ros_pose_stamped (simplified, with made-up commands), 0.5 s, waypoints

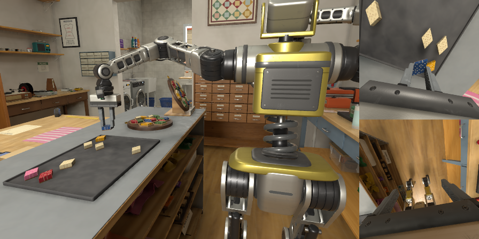R 394 -89 295, 0 0 -100, 0 -100 0, 110. L 8 642 84, 0 0 -100, -18 98 0, 29. Base. Camera -755 106 313, 93 28 -24, 29 -96 -1
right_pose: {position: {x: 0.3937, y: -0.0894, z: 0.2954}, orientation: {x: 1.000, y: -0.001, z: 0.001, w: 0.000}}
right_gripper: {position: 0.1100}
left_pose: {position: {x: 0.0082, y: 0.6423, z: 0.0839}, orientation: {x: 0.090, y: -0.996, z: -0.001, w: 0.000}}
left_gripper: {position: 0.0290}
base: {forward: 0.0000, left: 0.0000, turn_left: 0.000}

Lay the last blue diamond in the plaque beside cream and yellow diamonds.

right_pose: {position: {x: 0.3937, y: -0.0894, z: 0.2953}, orientation: {x: 1.000, y: -0.001, z: 0.001, w: 0.000}}
left_pose: {position: {x: 0.1987, y: 0.6484, z: 0.0898}, orientation: {x: -0.051, y: -0.999, z: 0.001, w: 0.000}}
left_gripper: {position: 0.0200}
base: {forward: -0.0001, left: 0.0000, turn_left: 0.000}
